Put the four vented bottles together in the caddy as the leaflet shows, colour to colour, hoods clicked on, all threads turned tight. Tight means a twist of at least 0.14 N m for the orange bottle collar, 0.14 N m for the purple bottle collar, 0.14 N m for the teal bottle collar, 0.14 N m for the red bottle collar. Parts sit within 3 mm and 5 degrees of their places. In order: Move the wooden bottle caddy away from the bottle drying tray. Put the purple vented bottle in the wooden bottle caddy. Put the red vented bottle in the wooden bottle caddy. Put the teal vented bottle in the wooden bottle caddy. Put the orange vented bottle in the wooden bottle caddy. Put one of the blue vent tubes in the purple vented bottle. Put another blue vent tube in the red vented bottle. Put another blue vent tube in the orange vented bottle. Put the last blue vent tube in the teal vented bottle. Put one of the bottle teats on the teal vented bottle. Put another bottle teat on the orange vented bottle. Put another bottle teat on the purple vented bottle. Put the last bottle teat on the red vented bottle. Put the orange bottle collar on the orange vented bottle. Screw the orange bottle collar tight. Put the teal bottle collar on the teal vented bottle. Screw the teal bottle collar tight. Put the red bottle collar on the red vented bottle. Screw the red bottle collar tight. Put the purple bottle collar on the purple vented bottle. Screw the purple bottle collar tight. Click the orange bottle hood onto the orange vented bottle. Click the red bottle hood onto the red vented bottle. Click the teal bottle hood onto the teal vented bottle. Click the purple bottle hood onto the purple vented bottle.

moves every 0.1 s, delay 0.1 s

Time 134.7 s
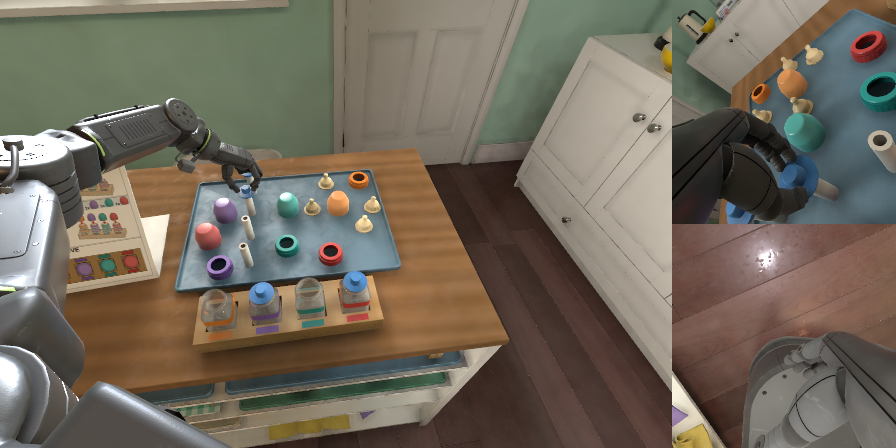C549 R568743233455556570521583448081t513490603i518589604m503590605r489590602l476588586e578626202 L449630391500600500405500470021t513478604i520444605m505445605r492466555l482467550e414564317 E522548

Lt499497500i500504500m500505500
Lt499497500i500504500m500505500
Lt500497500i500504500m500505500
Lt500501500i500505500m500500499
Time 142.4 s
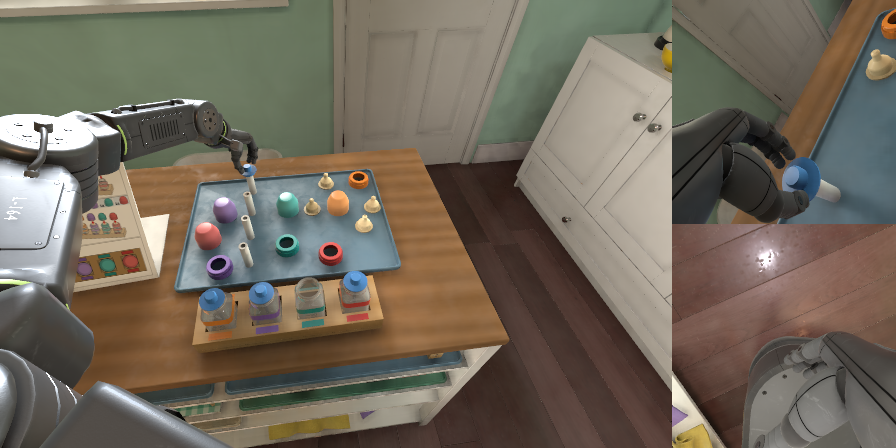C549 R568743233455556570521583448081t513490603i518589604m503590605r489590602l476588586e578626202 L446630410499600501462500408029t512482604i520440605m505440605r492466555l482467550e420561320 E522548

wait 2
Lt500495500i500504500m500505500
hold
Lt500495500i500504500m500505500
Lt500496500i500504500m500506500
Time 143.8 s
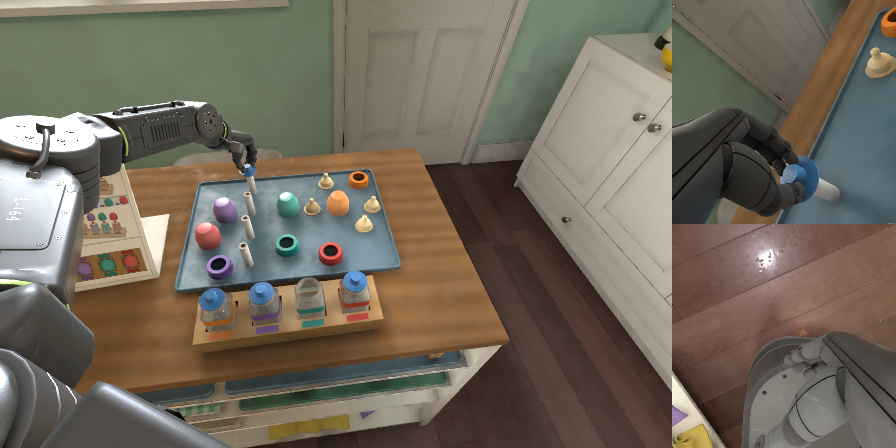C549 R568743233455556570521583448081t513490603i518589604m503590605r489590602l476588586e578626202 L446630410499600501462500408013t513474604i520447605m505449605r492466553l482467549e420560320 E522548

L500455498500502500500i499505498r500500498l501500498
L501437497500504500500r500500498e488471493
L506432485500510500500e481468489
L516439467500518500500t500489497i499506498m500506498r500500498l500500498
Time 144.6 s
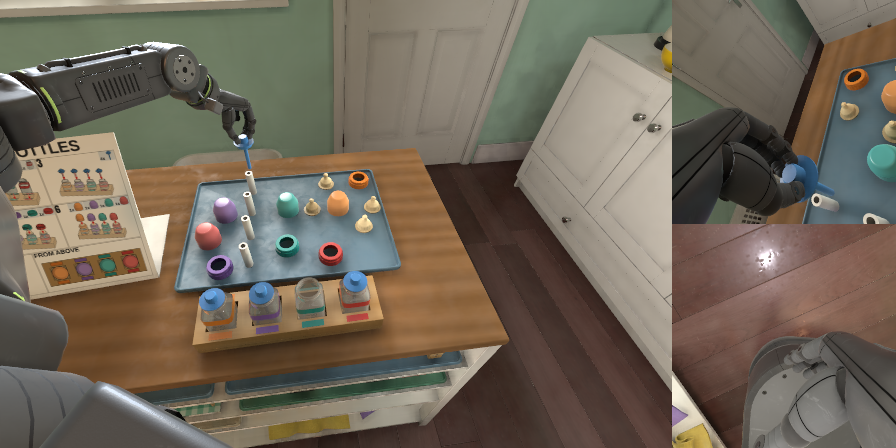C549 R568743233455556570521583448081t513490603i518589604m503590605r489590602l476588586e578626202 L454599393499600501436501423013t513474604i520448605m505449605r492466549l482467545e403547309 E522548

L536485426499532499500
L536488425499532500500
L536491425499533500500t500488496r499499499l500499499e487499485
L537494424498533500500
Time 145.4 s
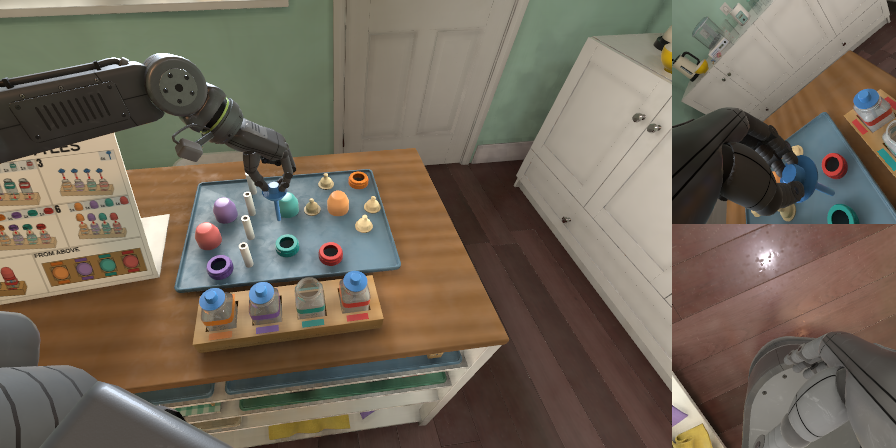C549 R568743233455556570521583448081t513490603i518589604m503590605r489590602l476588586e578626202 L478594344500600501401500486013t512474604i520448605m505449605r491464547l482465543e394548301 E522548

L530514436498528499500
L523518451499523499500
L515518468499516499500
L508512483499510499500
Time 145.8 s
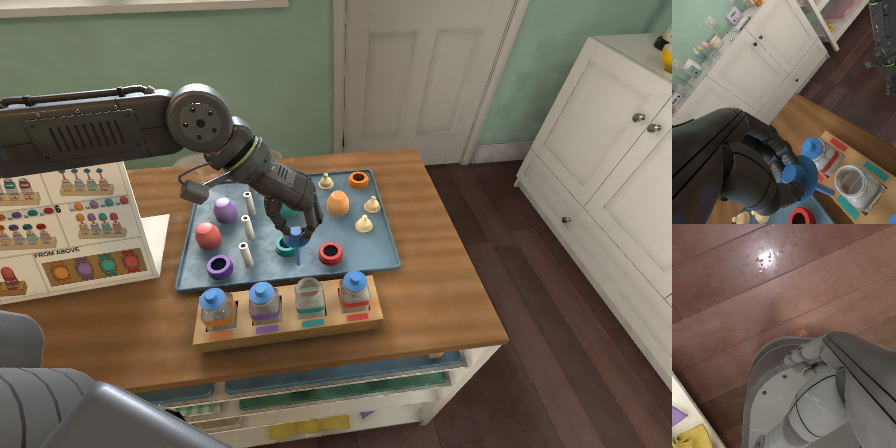C549 R568743233455556570521583448081t513490603i518589604m503590605r489590602l476588586e578626203 L487598325500600501401500516013t512474604i520448605m505449605r491464547l482465543e397549304 E522548

hold
hold
L500499498499500500500
L500499499
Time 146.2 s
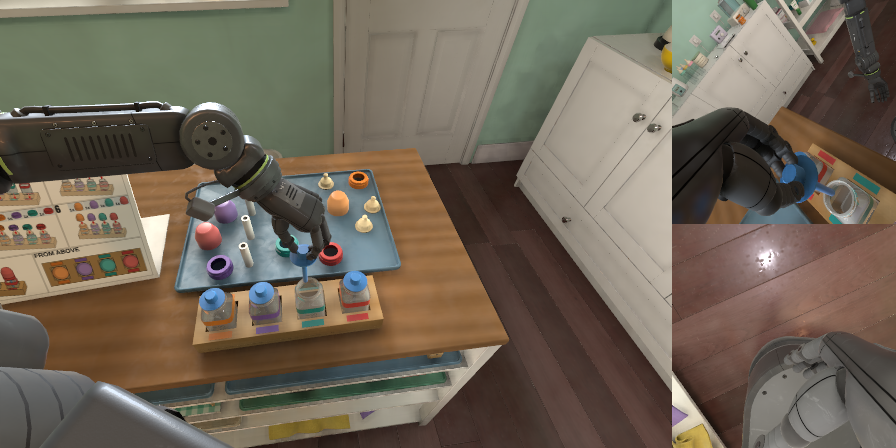C549 R568743233455556570521583448081t513490603i518589604m503590605r489590602l476588586e578626202 L488600322501600500403501522013t512474604i520448605m505449605r491464547l482465543e397549304 E522548

L500500499500500500500
L500506500502500498500
L501514501504500497500
L500523501504500497500
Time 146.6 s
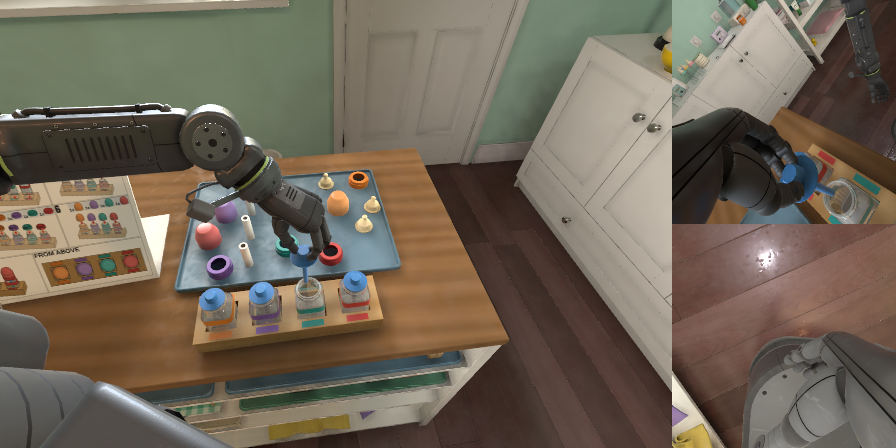C549 R568743233455556570521583448081t513490603i518589604m503590605r489590602l476588586e578626202 L489602322502600501403502522013t512474604i520448605m505449605r491464547l482465543e397550304 E522548

L500530500e500505501
L500533499
L500535499
L500535499
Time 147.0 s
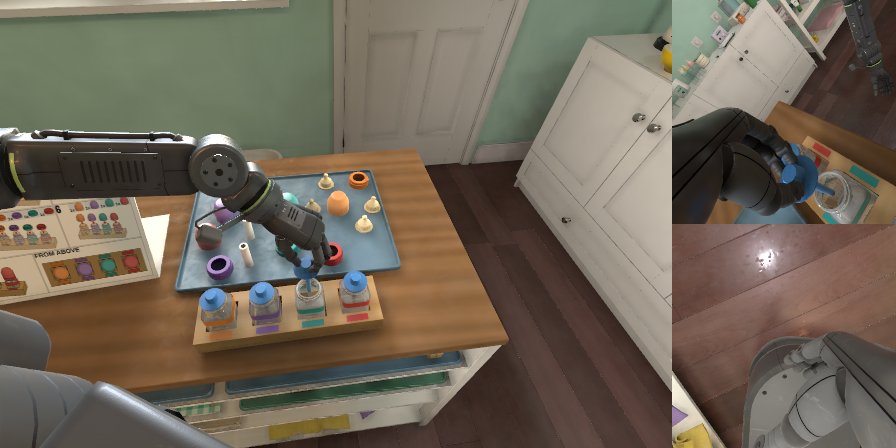C549 R568743233455556570521583448081t513490603i518589604m503590605r489590602l476588586e577626203 L489613323504600503403503522013t512474604i520448605m505449605r491464547l482465543e398552305 E522548

L500534499
L499528499
L499521499
hold
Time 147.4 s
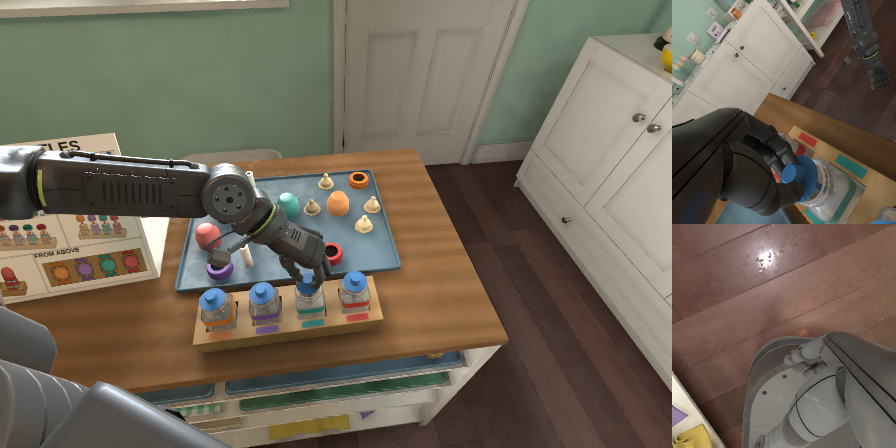C549 R568743233455556570521583448081t513490603i518589604m503590605r489590602l476588586e577626203 L488624323504600503403503522013t512474604i520448605m505449605r491464547l482465543e399555306 E522548

L500505499
hold
hold
Lt500491498i499505499m500505498
Lt500497499i500502499m500502499
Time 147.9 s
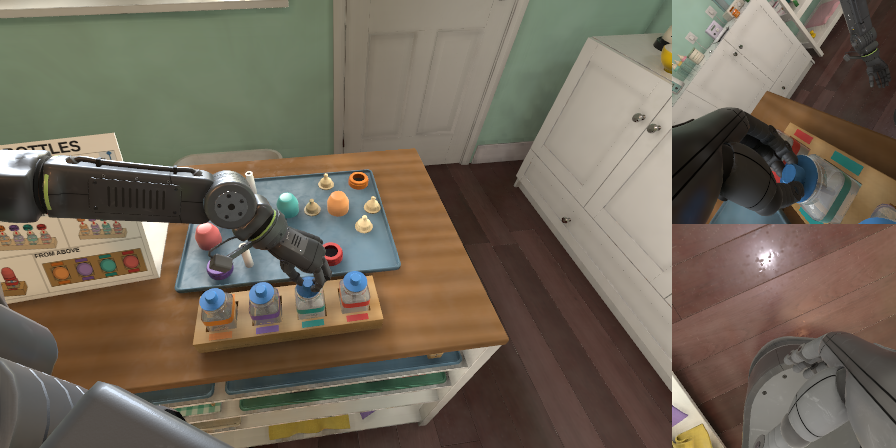C549 R568743233455556570521583448081t513490603i518589604m503590605r489590602l476588586e577626203 L489625323504600503403503522015t512475604i520447605m505448606r491464547l482465543e399556307 E522548

L500499499t500501500i500499500m500499500
Lt500501500
Lt500502500i500498500m500498500
Lt500502500i500497500m500497500
Lt500506500i500494500m500492500r500500501l500500501
Lt501511500i500489500m500487500r500502503l500501503
Lr500501505
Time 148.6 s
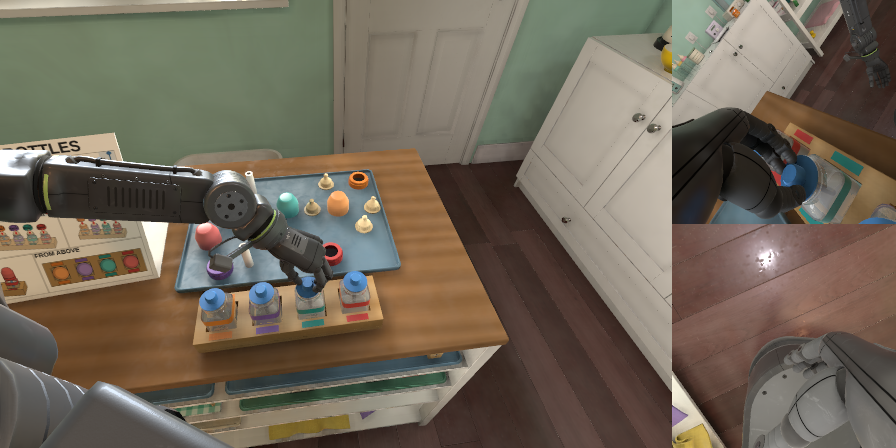C549 R568743233455556570521583448081t513490603i518589604m503590605r489590602l476588586e577626203 L489625323504600503403503522024t512479604i520442605m505443606r491465548l482465544e399556306 E522548

Lr500501503l501501504
Lr500500502l501501503
Lr500500502l501501503
hold
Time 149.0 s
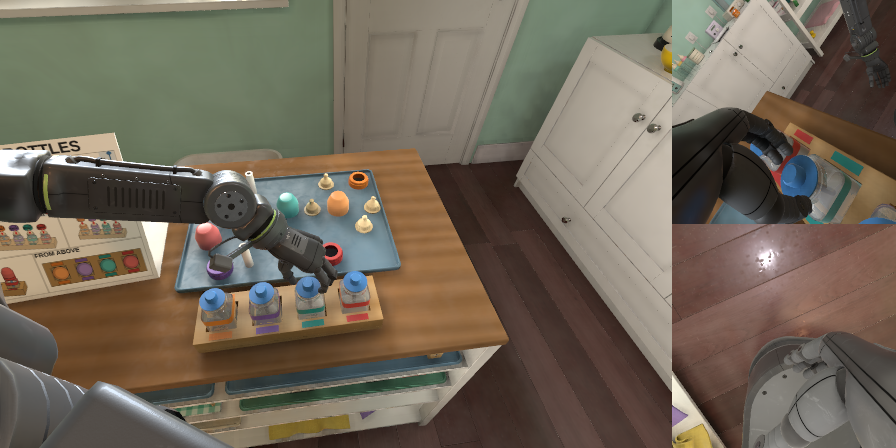C549 R568743233455556570521583448081t513490603i518589604m503590605r489590602l476588586e577626203 L489625323504600503403503522041t513487604i520434605m505434606r492466553l482467549e399556306 E522548

Lr500500502
L501497499r500500502l500500501
L502486502500498500500
L505475508500497500500
L514472526500494501500r500500501e512487511
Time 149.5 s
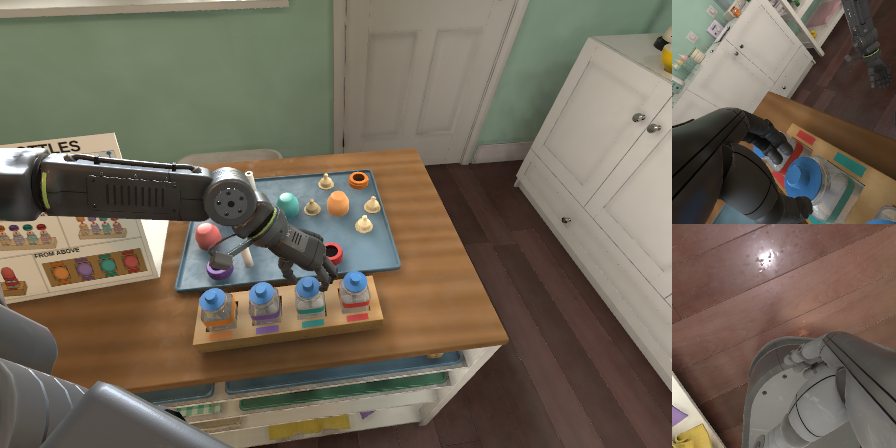C549 R568743233455556570521583448081t513490603i518589604m503590605r489590602l476588586e577626203 L489621324504600503402503521041t513487604i520434605m505434606r492466555l482467550e399555306 E522548

L523476543499492501500e526486523
L531487558499490501500e538489531
L534497564499490501500e545495533
L534507565500489501500
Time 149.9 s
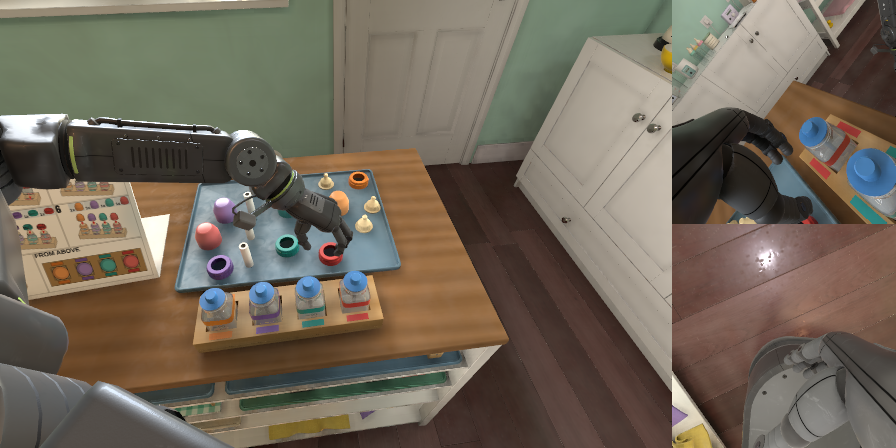C549 R568743233455556570521583448081t513490603i518589604m503590605r489590602l476588586e578626202 L498616341502600502401502511041t513487604i520434605m505434606r492466555l482467550e410551315 E522548

L534514564500489501500
L533520563500489500500
L533525562500489500500e556520522
L531530559500489500500e559524518
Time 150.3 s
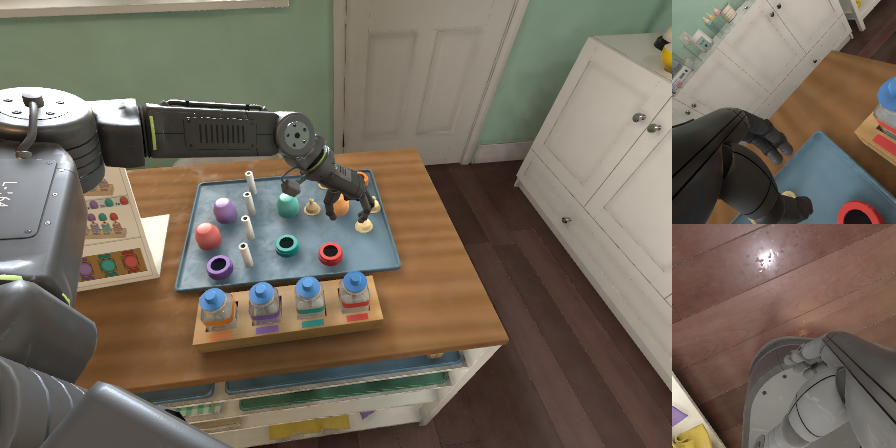C549 R568743233455556570521583448081t513490603i518589604m503590605r489590602l476588586e578626202 L509622362501600500400501499041t513487604i520434605m505434606r492466555l482467550e428556324 E522548

L528534554501490501500
L521534540501491501500
L513531525501493500500
L506521512
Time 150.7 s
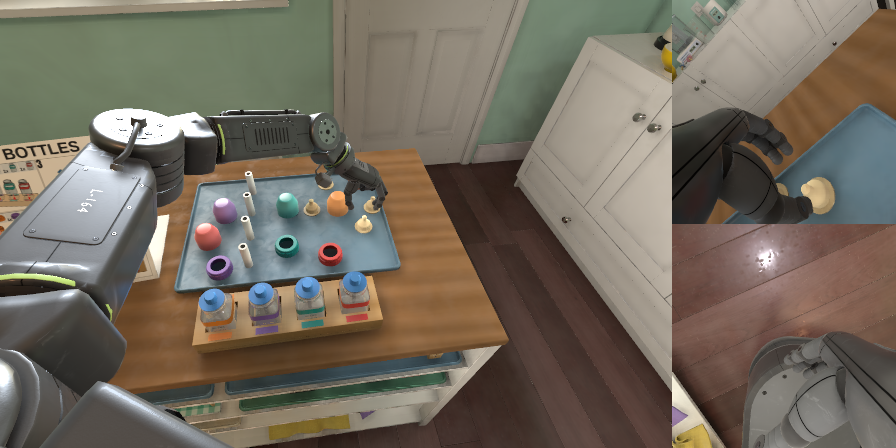C549 R568743233455556570521583448081t513490603i518589604m503590605r489590602l476588586e577626202 L517633377500600499401500489041t513487604i520434605m505434606r492466555l482467550e445565327 E522548

L502511505
hold
hold
hold
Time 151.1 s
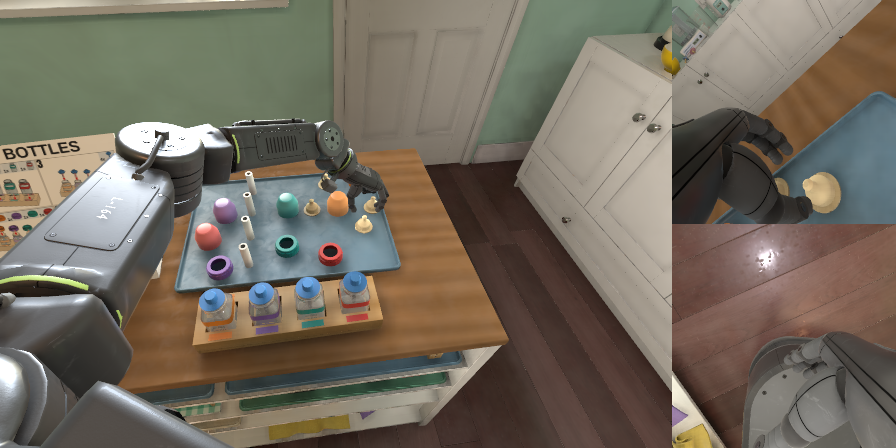C549 R568743233455556570521583448081t513490603i518589604m503590605r489590602l476588586e577626202 L518635379500600500401500487041t513487604i520434605m505434606r492466555l482467550e447567327 E522548

hold
hold
hold
L498499499
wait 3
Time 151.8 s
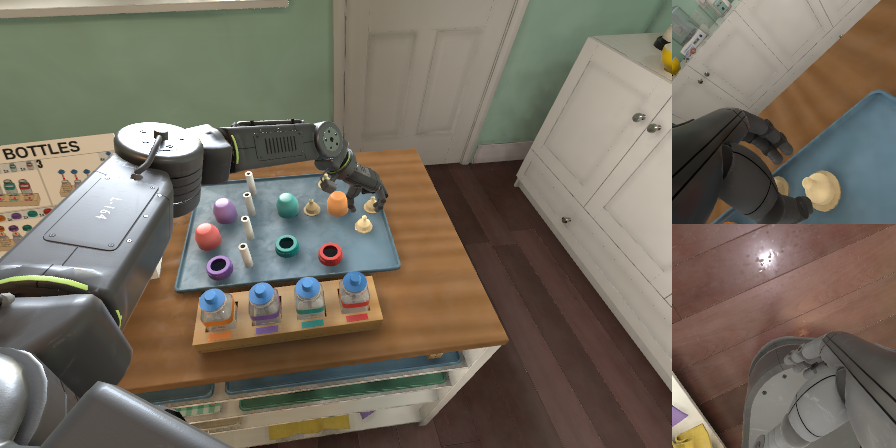C549 R568743233455556570521583448081t513490603i518589604m503590605r489590602l476588586e577626202 L518635379500600500401500487041t513487604i520434605m505434606r492466555l482467550e447567327 E522548

hold
L500509499
L501518499
L501526500
L500528500
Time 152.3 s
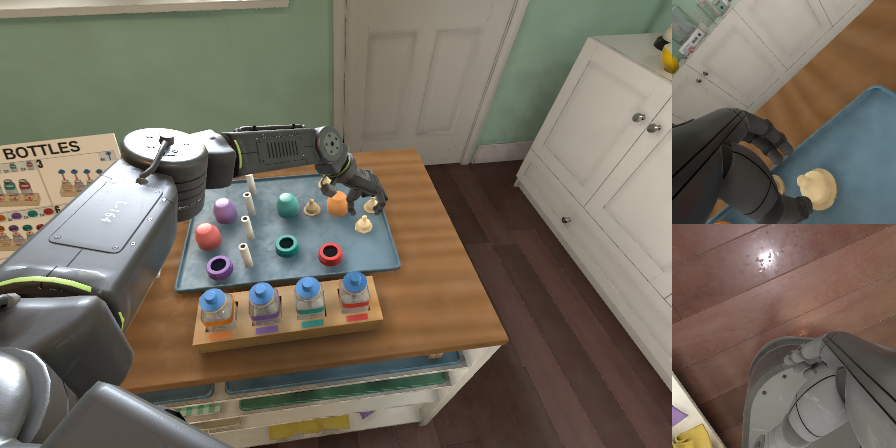C549 R568743233455556570521583448081t513490603i518589604m503590605r489590602l476588586e577626202 L518640379500600500401500487041t513487604i520434605m505434606r492466555l482467550e449570327 E522548

L499525499
L499520499
L499513498
hold
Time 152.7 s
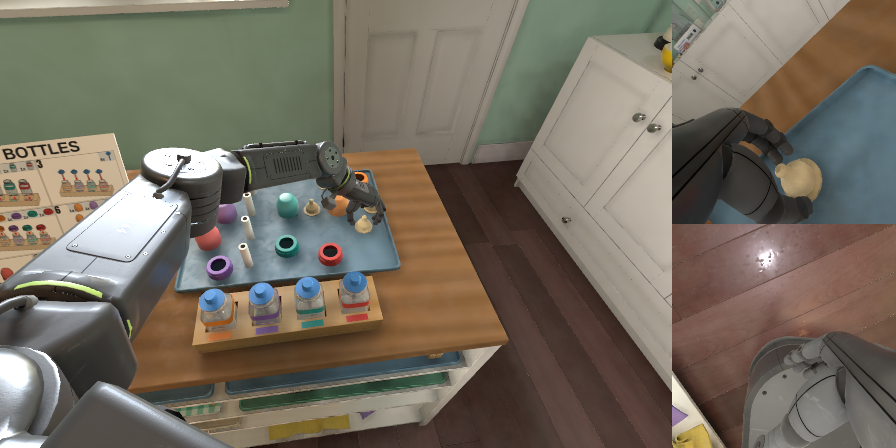C549 R568743233455556570521583448081t513490603i518589604m503590605r489590602l476588586e577626202 L518648379500600500401500487041t513487604i520434605m505434606r492466555l482467550e451576325 E522548

hold
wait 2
Lt500494500i500505500m501506499
Lt500489500i500511500m501512499
Lt500488500i500511500m500512500
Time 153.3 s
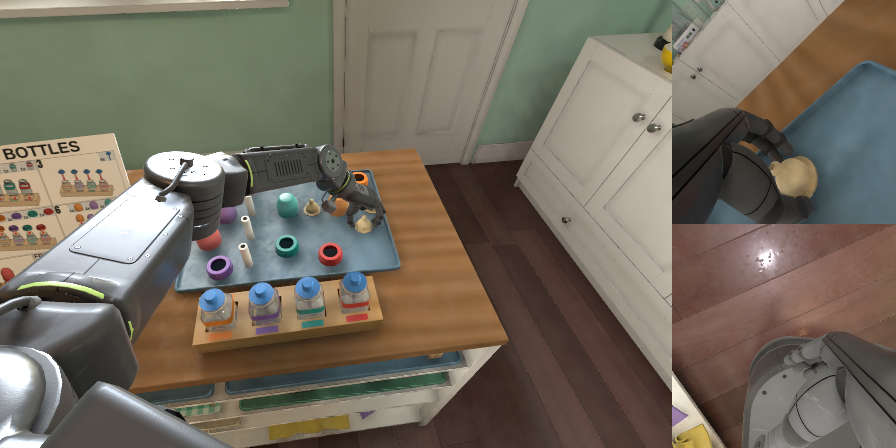C549 R568743233455556570521583448081t513490603i518589604m503590605r489590602l476588586e577626202 L518649379500600500401500487036t513485604i520437605m505437605r492466555l482467550e451576325 E522548

Lt500490500i500511500m500511500
Lt500498499i500499500m500500499
Lt501493498i499499499m500501498r500500498l500500499
Lt501488496i499501498m500502497l501500498
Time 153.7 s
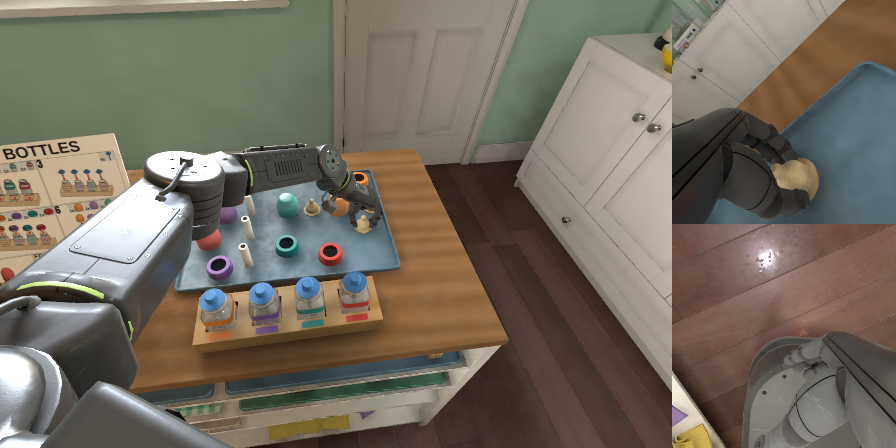C549 R568743233455556570521583448081t513490603i518589604m503590605r489590602l476588586e577626203 L518648379500600500401500487026t513481605i520443606m506443606r492466555l482467550e451576325 E522548

Lt501489497i499504499m500505498r500500497
L499492498t500489498i499506499m500507498l501500498
L498478496500501501500t500492498r500500498l501500498e491482504
L494464487500502501500t500494499i500504499m499506499r500500498l500500498e476468505
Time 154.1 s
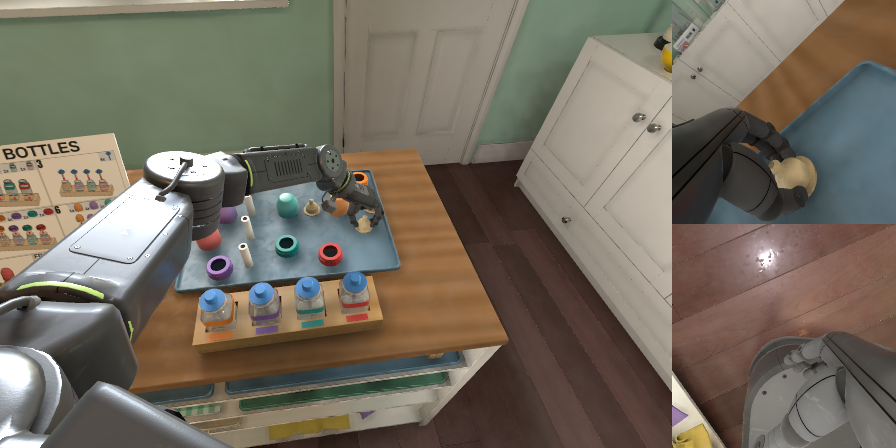C549 R568743233455556570521583448081t513490603i518589604m503590605r489590602l476588586e577626202 L518647379500600500401500487024t513479604i520442605m506442605r492466553l483467548e450574326 E522548

L487454472500504500500t500492499r500500498l500500498
L479452457500505500500t501490498i500504499r500500498l500500498
L473454446500505500500t501489497m500505498r500500498
L469461440499505500500t501488497m500506498r500500498l500499498e442464485
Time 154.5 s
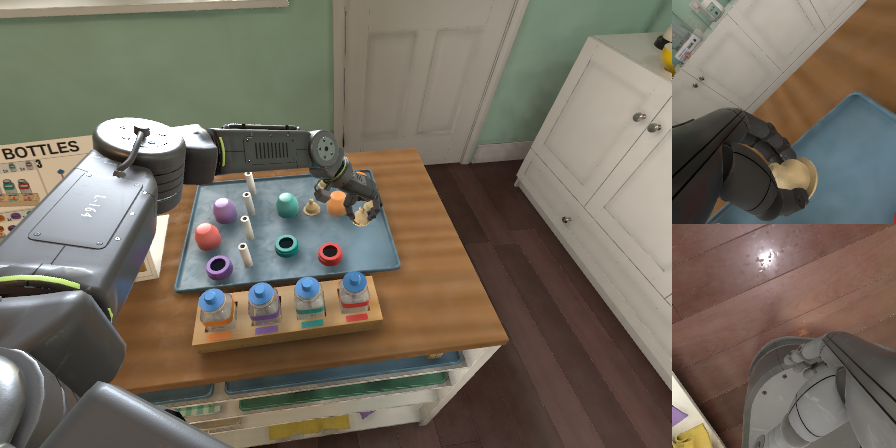C549 R568743233455556570521583448081t513490603i518589604m503590605r489590602l476588586e577626202 L513633370500600501400500491024t513480604i520443605m505443605r492466550l482467545e434560326 E522548

L468467436498505500500r500499498e446469480
L467472434498506500500i499505499e448476476
L467476432498506500500l500499499e449483472
L467480431499506500500e451490469
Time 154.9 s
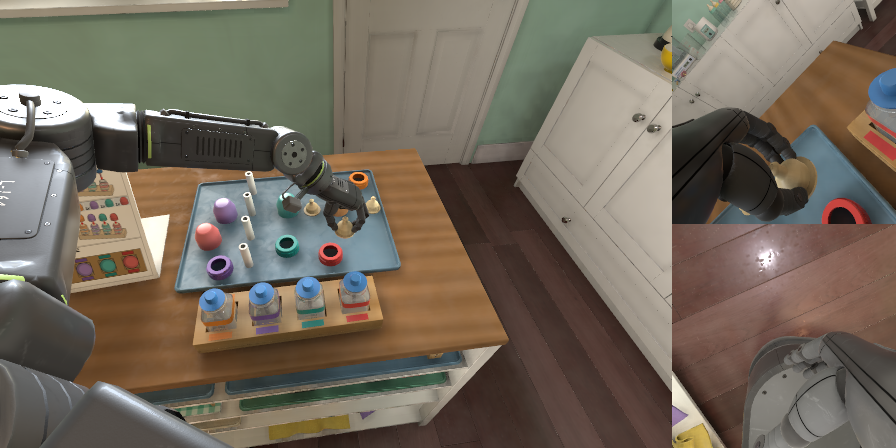C549 R568743233455556570521583448081t513490603i518589604m503590605r489590602l476588586e577626202 L503622349500600502400500497024t513479604i520443605m505443605r492466548l482466544e415550318 E522548

L467484432499505501500e453496466
L471491440499505501500r500499499l500499500e461501469
L477499452
L485503468498503500500
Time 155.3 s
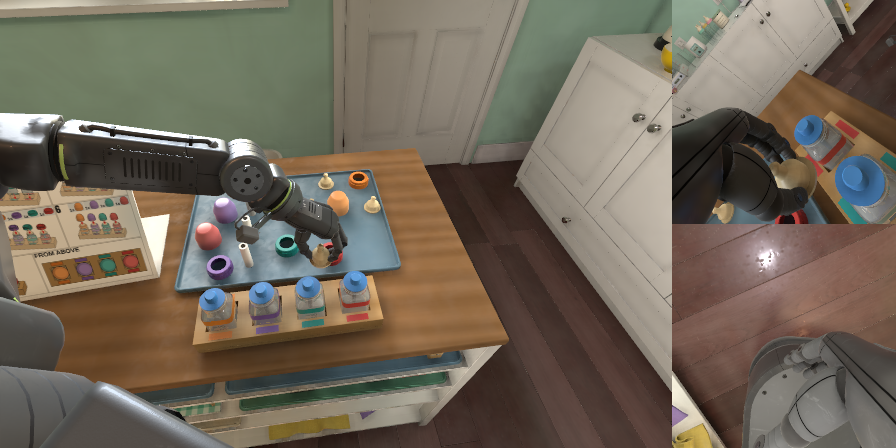C549 R568743233455556570521583448081t513490603i518589604m503590605r489590602l476588586e578626202 L492617329500600502400500502024t513479604i520443605m505443605r492465547l482465543e401550308 E522548

L492503482
hold
Lt500493499i500503500m500504499r499499500
hold
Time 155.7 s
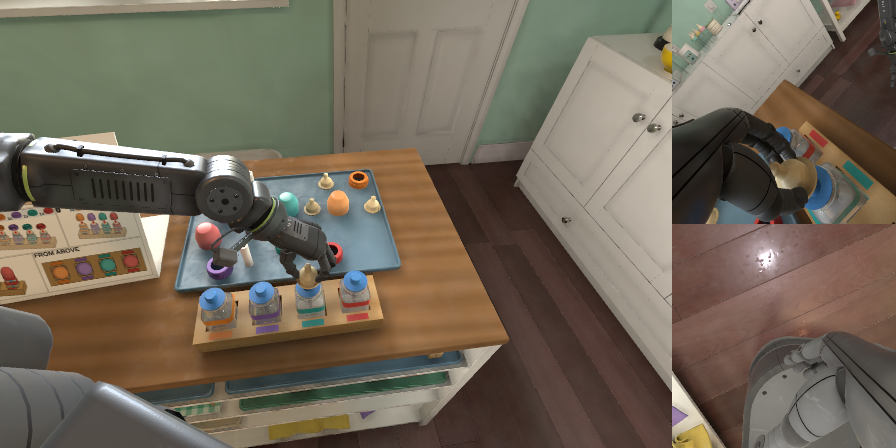C549 R568743233455556570521583448081t513490603i518589604m503590605r489590602l476588586e578626202 L489618322500600500400500504024t513479604i520443605m505443605r492465547l482465543e399551306 E522548

hold
L499502499m500505498
L498504499500500499500
L498508499
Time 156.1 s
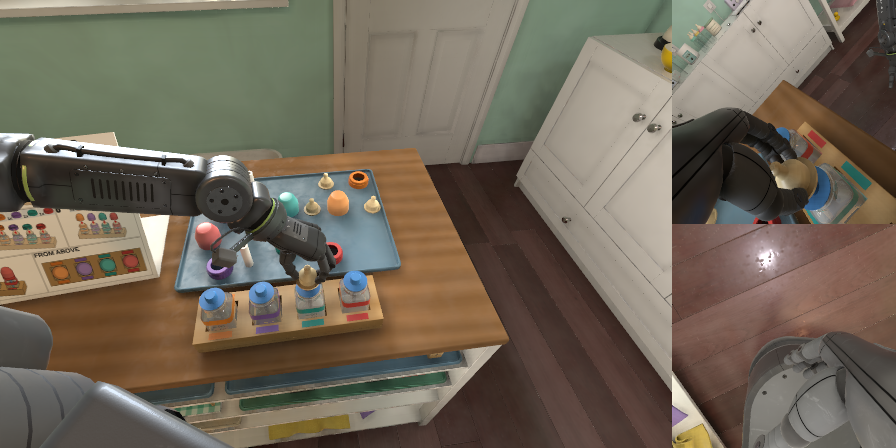C549 R568743233455556570521583448081t513490603i518589604m503590605r489590602l476588586e578626202 L489618322500600500400500504025t513480605i520443605m505442605r491464547l482465543e399551306 E522548

L499510499
L500513499
L500513499
L500510499
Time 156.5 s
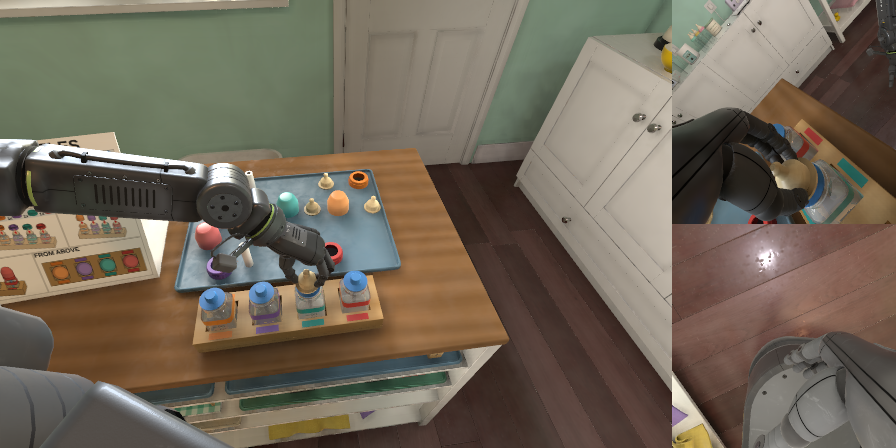C549 R568743233455556570521583448081t513490603i518589604m503590605r489590602l476588586e578626202 L489622322501600500400501504025t513480605i520443605m505443605r491464547l482465543e399552306 E522548

hold
hold
hold
Lt500496499i500501499m500502499
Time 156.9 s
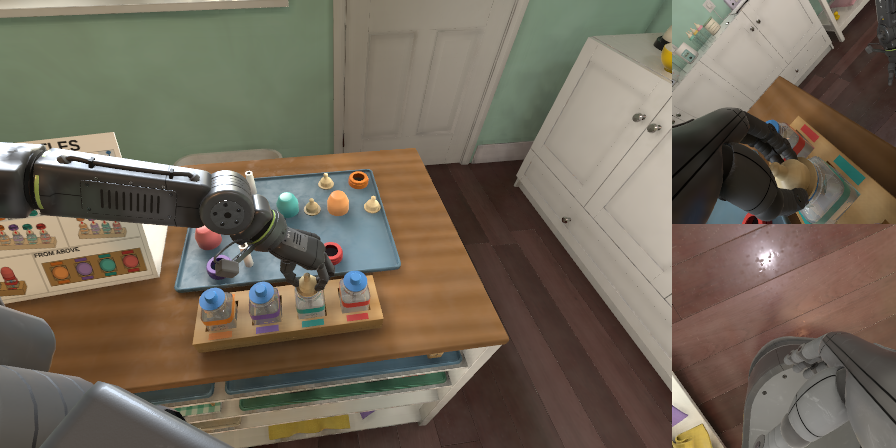C549 R568743233455556570521583448081t513490603i518589604m503590605r489590602l476588586e578626202 L489624322501600500400501504026t513481605i520443605m505442605r491464547l482465543e399553306 E522548

Lt501500500i500501500m500501500
Lt500501500i500499500m500499500
L500499499t500502500i500498500m500498500
Lt500502500i500497500m500497500
Lt500503500i500497500m500497500
Lt500505500i500493500m500494500r500502502l500501502
Lr500501503
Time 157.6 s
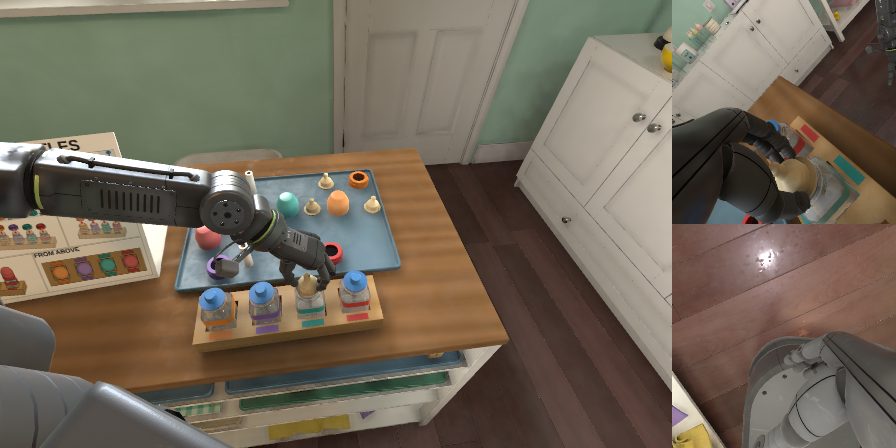C549 R568743233455556570521583448081t513490603i518589604m503590605r489590602l476588586e578626202 L489624322501600500400501504034t513485605i520438605m505438605r491464548l482465543e399553306 E522548

Lr500502506l501502504
Ll500500503
Lr500500503l500500503
Lr500500502l500500501
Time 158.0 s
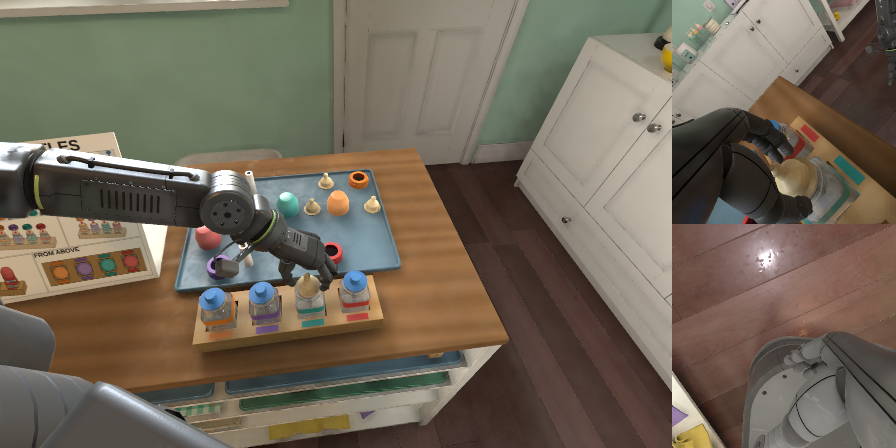C549 R568743233455556570521583448081t513490603i518589604m503590605r489590602l476588586e578626202 L489624322501600500400501504040t513487605i520434605m505434605r491466553l481466548e399553306 E522548

L500492499501499500500l500500501
L500478500501496500500r500500502
L504464508500489499500l500500501
L510455521500478499500
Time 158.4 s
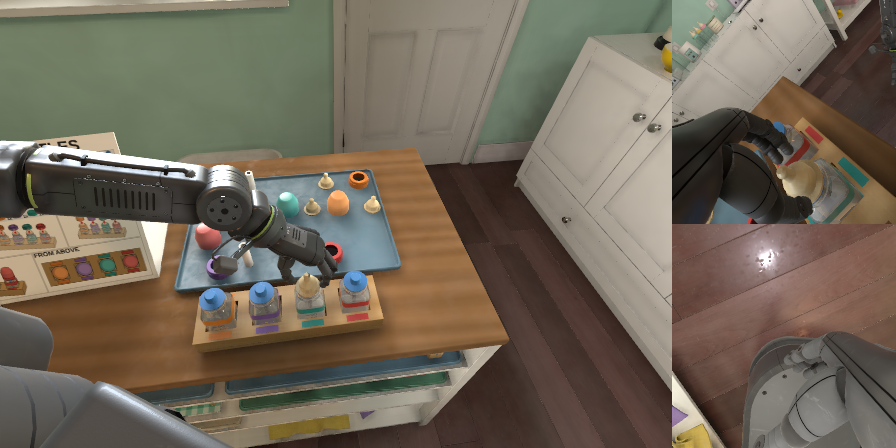C549 R568743233455556570521583448081t513490603i518589604m503590605r489590602l476588586e578626202 L489618323501600501400501500041t513487605i520434605m505434605r491466555l481466549e398551305 E522548

L518458538500468500500
L526470552500463500500
L531486561500461500500
L533498565500460499500e545489534
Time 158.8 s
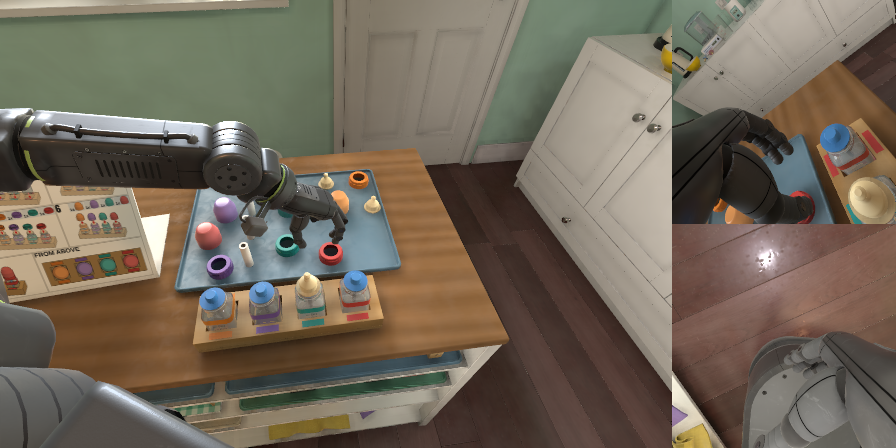C549 R568743234455556570521583448081t513490603i518589604m503590605r489590602l476588586e578626202 L496607339500600500408500462041t513487605i520434605m505434605r491466556l481466549e405547311 E522548

L533507566501460499500e551494534
L533513566501460499500e556500533
L532518565502460500500e559507530
L532522564502460500500e566513528
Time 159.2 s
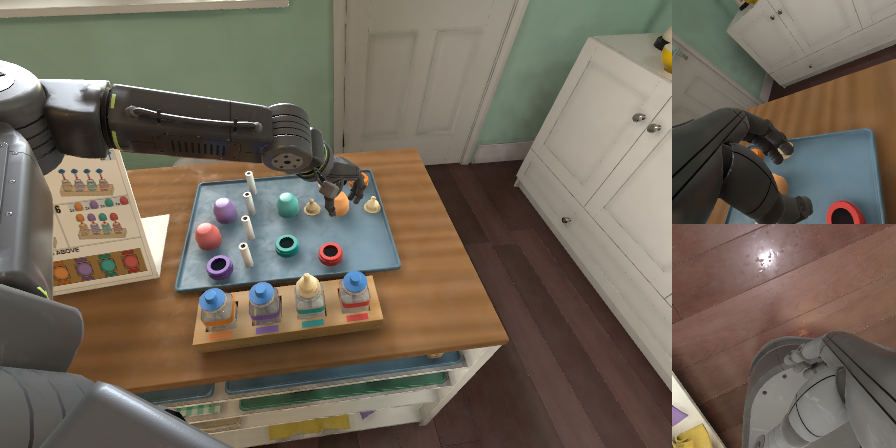C549 R568743233455556570521583448081t513490603i518589604m503590605r489590602l476588586e577626203 L507611361500600499435499424041t513487605i520434605m505434605r491466556l481466549e423546321 E522548

L532527563502460500500e569518523
L531531561502460500500e574523518
L529536558501461500500e579529511
L527540554501462500500
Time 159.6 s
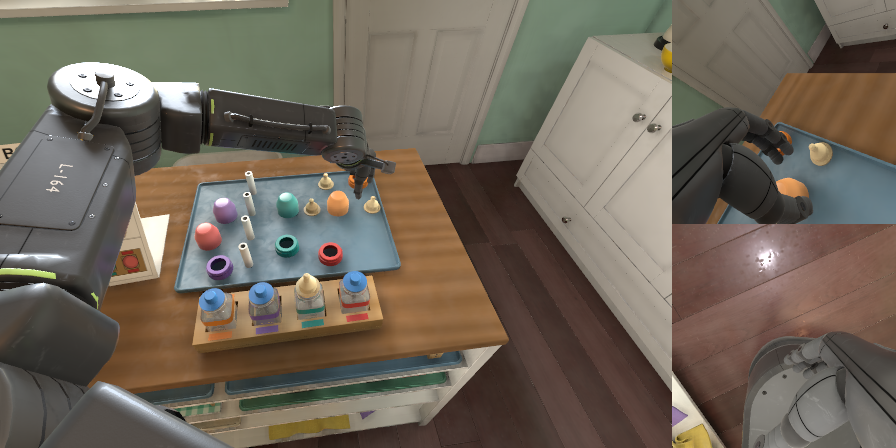C549 R568743233455556570521583448081t513490603i518589604m503590605r489590602l476588586e577626202 L518621382500600499475499403041t513487605i520434605m505434605r491466556l481466549e446552328 E522548

L522540544502466500500
L516537529502472500500
L509528515502481500500
L503517506502489500500
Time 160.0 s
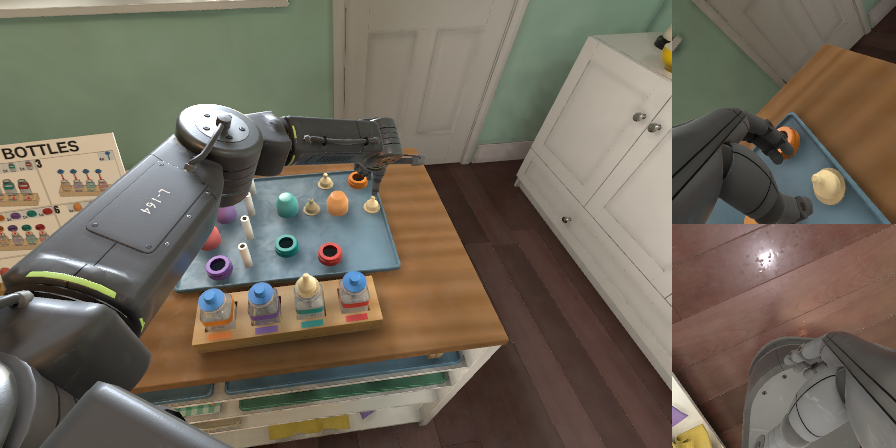C549 R568743233455556570521583448081t513490603i518589604m503590605r489590602l476588586e577626202 L524633394501600499509499400041t513487605i520434605m505434605r491466556l481466549e468564326 E522548

hold
hold
hold
hold
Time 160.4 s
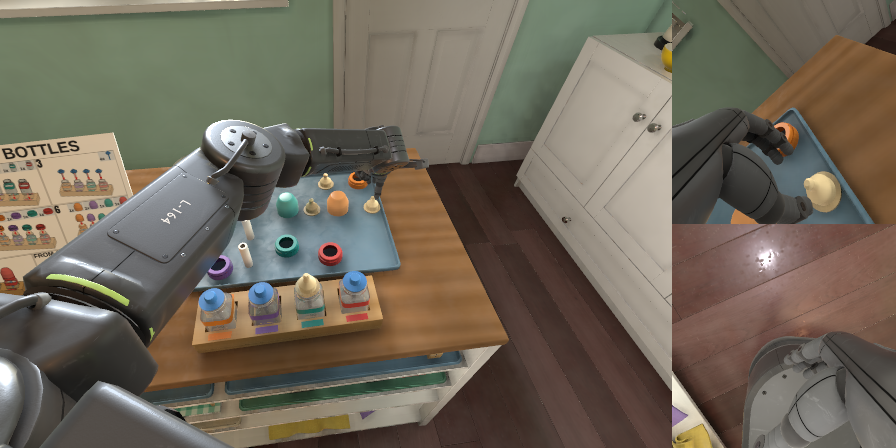C549 R568743233455556570521583448081t513490603i518589604m503590605r489590602l476588586e577626202 L524635395501600500513500401041t513487605i520434605m505434605r491466556l481466549e471566325 E522548

L499509498
L499518498500501501500
L499526498
L499528499
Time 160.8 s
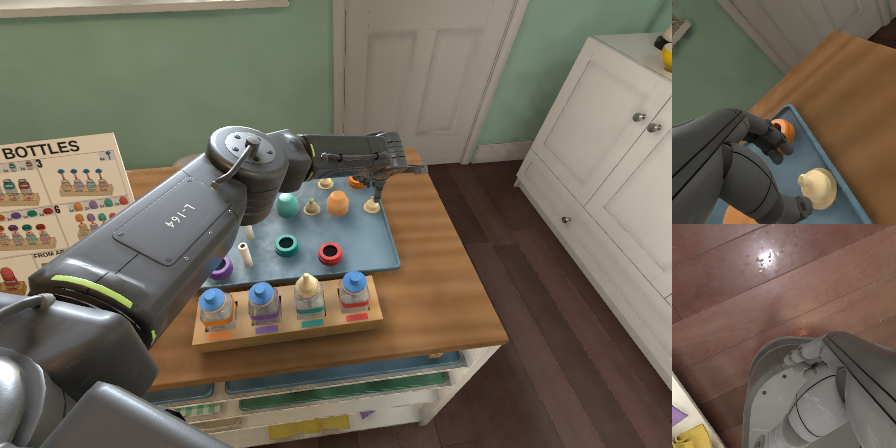C549 R568743233455556570521583448081t513490603i518589604m503590605r489590602l476588586e577626202 L524640395500600500513500401041t513487605i520434605m505434605r491466556l481466549e473569324 E522548

L499526499500500500500
L499521499
L499513499
hold
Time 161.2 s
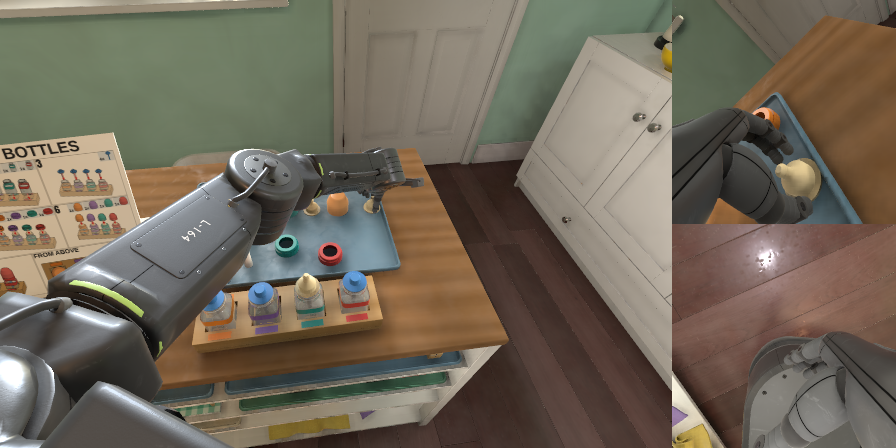C549 R568743233455556570521583448081t513490603i518589604m503590605r489590602l476588586e577626202 L524648395500600500513500401041t513487605i520434605m505434605r491466556l481466549e476575322 E522548

hold
hold
hold
Lt500494500i500506500m500505500l501501501
Lt500489500i500511500m500511500
